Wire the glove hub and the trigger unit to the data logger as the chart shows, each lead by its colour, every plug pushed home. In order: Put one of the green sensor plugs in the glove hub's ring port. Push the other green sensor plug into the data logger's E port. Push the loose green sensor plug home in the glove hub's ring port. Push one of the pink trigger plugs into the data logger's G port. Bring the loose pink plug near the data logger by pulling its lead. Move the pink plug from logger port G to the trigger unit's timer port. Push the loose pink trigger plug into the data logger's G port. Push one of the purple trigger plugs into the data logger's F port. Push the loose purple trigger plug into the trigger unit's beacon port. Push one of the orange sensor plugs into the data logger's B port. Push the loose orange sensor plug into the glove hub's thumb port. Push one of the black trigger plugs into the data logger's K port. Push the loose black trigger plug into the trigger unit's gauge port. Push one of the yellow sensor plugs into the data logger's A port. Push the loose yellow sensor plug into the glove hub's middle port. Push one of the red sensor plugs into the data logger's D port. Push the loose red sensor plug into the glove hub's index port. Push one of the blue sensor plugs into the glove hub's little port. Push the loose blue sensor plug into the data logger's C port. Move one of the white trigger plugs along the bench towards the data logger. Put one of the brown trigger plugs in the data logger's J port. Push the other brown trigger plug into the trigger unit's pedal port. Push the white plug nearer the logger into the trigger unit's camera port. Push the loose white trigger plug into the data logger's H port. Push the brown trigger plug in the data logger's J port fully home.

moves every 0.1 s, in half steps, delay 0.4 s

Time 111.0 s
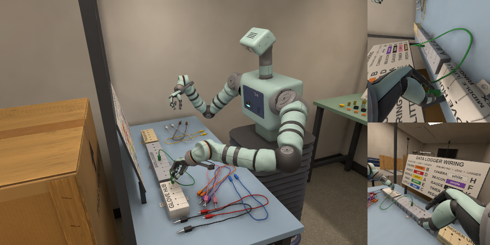C524 R487618576518577439416479449014t513521604i513558605m505537563e539649631 L480655459445576467552500414001t507473604i515456605m505463553e580613421

hold
hold
hold
hold
hold
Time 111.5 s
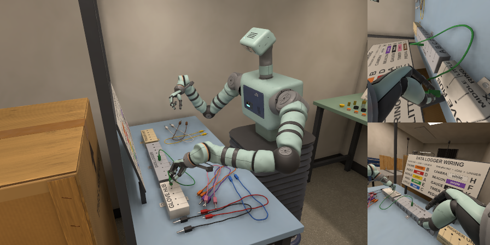C524 R487618576518577439416479449014t513521604i513558605m505537563e539649631 L479655459445576467552500414000t506472604i515456605m505463553e579613421

hold
hold
hold
hold
hold
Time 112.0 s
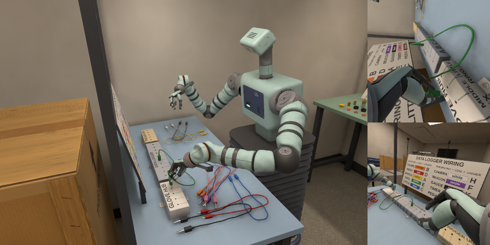C524 R487618576518577439416479449014t513521604i513558605m505537563e539649631 L479655459445576467552500414000t506472604i515456605m505463553e579613421

hold
hold
hold
hold
hold
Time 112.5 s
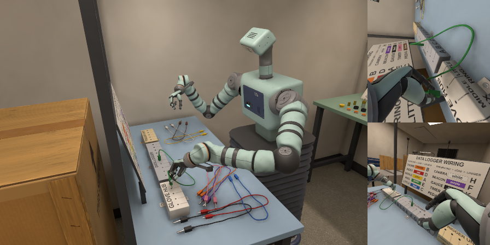C524 R487618576518577439416479449014t513521604i513558605m505537563e539649631 L479655459445576467552500414000t505472604i515456605m505463553e579613421

hold
hold
hold
hold
hold
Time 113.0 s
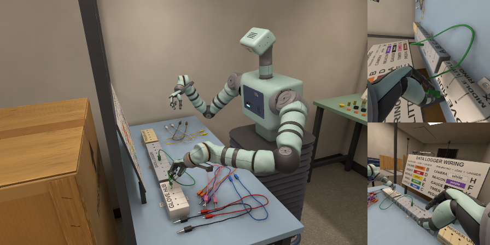C524 R487618576518577439416479449014t513521604i513558605m505537563e539649631 L479655459445576467552500414000t505472604i515457605m505463553e579613421

hold
hold
hold
Lt510479493i503518492m500499500
Lt509482494i502515493
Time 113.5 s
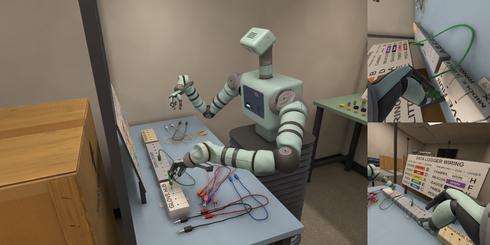C524 R487618576518577439416479449014t513521604i513558605m505537563e539649631 L479655459445576467552500414000t505472604i515457605m505463553e579613421

Lt509483495i502514494
Lt509484496i502513495
Lt509485496i502512495
Lt508486496
Lt507486496i502512495
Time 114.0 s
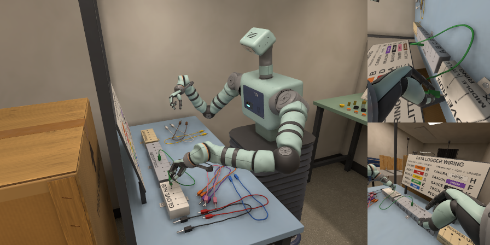C524 R487618576518577439416479449014t513521604i513558605m505537563e539649631 L479655459445576467552500414001t505472604i514456605m505462553e579613421

hold
Lt507487497
Li502512496
hold
hold
